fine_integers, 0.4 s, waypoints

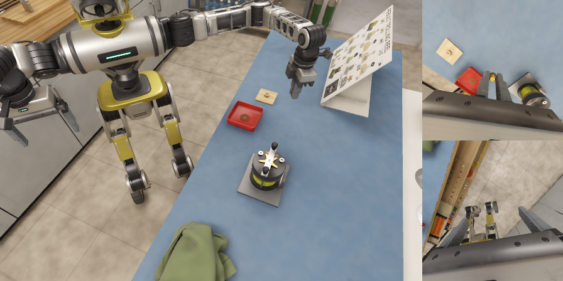R 344 -211 309, 0 0 -100, 0 -100 0, 110. L 340 523 183, 0 0 -100, 97 -24 0, 15. Base. Camera 862 25 793, -57 21 -79, 36 93 -2
34369,-21111,30886,31414,0,1,11000,33988,52333,18326,24724,19310,-23,1489,0,0,0

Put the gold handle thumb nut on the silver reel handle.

34374,-21113,30889,31417,2,1,11000,43246,42878,19297,20042,24178,-27,951,10,-5,-4
